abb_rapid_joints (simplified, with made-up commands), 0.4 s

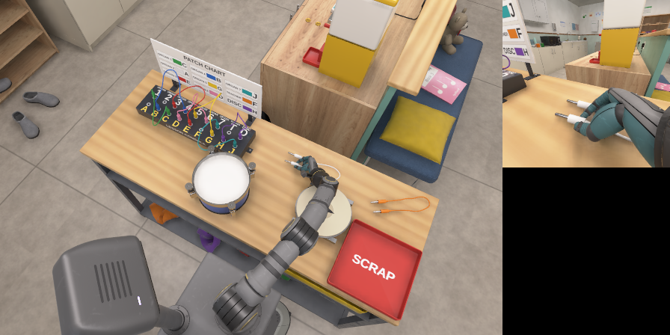R joints 17 70 16 60 62 39 -51, 663 73 10, -7 71 -70, 100 9 0, 1, tips 14 30 103, 13 50 104, 5 38 53. Torso joints 581. Base. Camera 10 -78 1259, 39 22 -89, 49 -87 0
MoveAbsJ [17.5,70.0,15.8,60.5,61.5,38.9,-51.3], v10, fine, tool0;
g_MoveTo 1.5;
Set_thumb [14.2,29.6,103.3];
Set_index [13.3,49.7,104.0];
Set_middle [5.5,37.6,52.6];
Set_torso [580.6];
Set_base [0.0,0.0,0.0];

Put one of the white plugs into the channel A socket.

MoveAbsJ [18.3,61.9,16.3,66.8,61.7,38.8,-48.4], v100, fine, tool0;
g_MoveTo 0.0;
Set_thumb [15.9,40.3,99.5];
Set_index [14.9,38.6,99.9];
Set_middle [5.4,37.6,52.5];
Set_base [-0.1,-0.1,0.0];
